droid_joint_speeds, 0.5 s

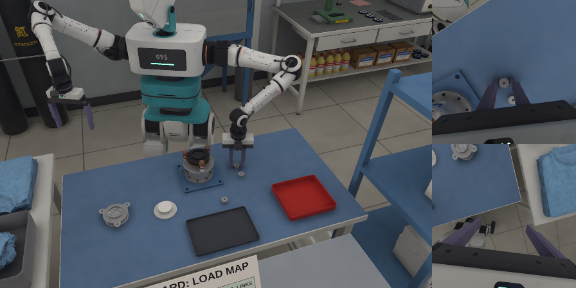R joints -26 130 23 115 -60 68 -144, 395 -321 226, 0 0 -100, 0 -100 0, 128. L joints 93 76 -124 123 73 -65 57, 324 343 12, 0 0 -100, -11 99 0, 37. Torso joints 388. Base. Camera 1463 395 1068, -77 -10 -63, -13 99 0

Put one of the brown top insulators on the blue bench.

[0.00, 0.00, 0.00, 0.00, 0.00, 0.00, 0.00, 0.00, 0.16, 0.10, 0.13, 0.12, 0.16, -0.24, -0.25, 0.71, 0.000, 0.000, 0.000, 0.000]
